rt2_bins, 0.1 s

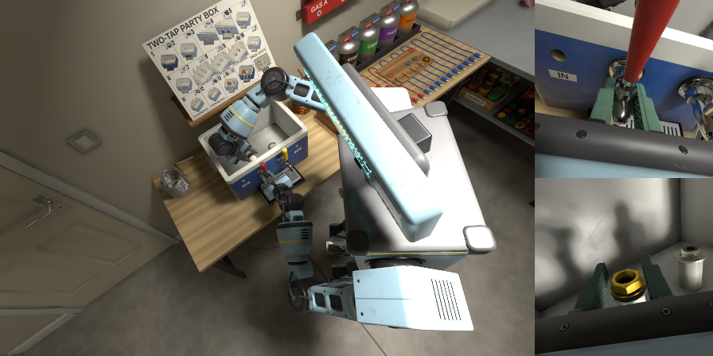R 464 -331 148, -39 -29 -87, -71 -51 48, 42. L 387 -218 163, 55 -75 -37, -80 -59 1, 23. Base. Camera 207 273 1079, 17 -46 -87, -99 -5 -16

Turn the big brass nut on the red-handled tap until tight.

0 129 128 127 142 108 127 157 128 128 128 128 128 128 254 128 128 128
